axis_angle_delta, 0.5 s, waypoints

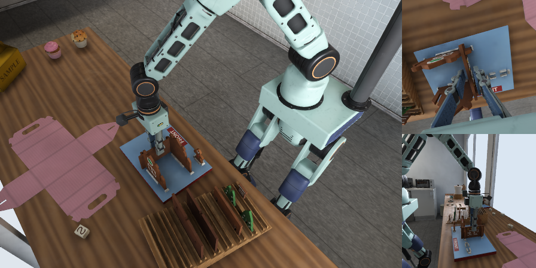R 476 -187 909, 0 0 -100, 0 -100 0, 22. Base. Camera 727 341 1690, -40 -48 -78, -77 63 0

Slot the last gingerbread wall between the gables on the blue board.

position: -0.5 4.6 6.9; rotation: -0.01 0.03 1.00 12.0
base: 0.0 0.0 0.0
